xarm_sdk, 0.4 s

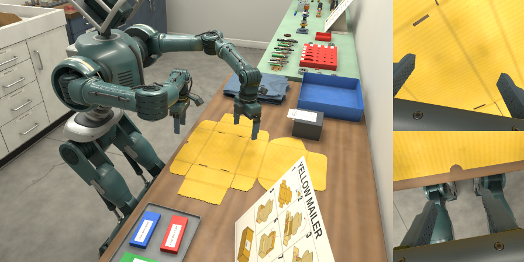R 308 5 73, -2 0 -100, 6 -100 0, 60. L 560 40 96, 0 0 -100, 72 -69 0, 110. Base. Camera 737 -983 746, -29 79 -54, 94 34 0
right.set_servo_cartesian([308.1, 4.6, 73.2, 179.9, 1.4, 3.4])
right.set_gripper_position(460)
left.set_servo_cartesian([560.4, 40.1, 95.7, -179.9, 0.0, 46.3])
left.set_gripper_position(850)
base.move(0.0, 0.0, 0.0)

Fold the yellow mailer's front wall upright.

right.set_servo_cartesian([311.4, 4.6, 51.3, 179.9, 1.4, 3.4])
left.set_servo_cartesian([575.9, 5.6, 31.3, -180.5, 0.0, 59.3])
base.move(-0.2, 0.0, 0.0)
